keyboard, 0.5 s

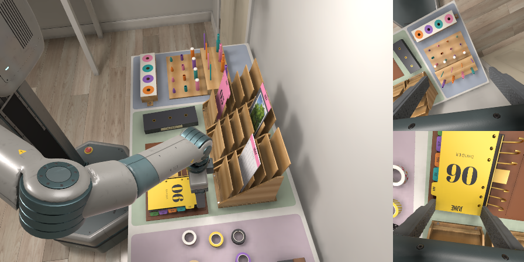R -32 873 386, 1 100 0, -11 0 99, 94. L -62 489 984, 0 100 0, 18 0 98, 128. Camera 909, -4 82 57, 100 5 0

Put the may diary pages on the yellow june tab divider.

R> d2 r8 l2 z16
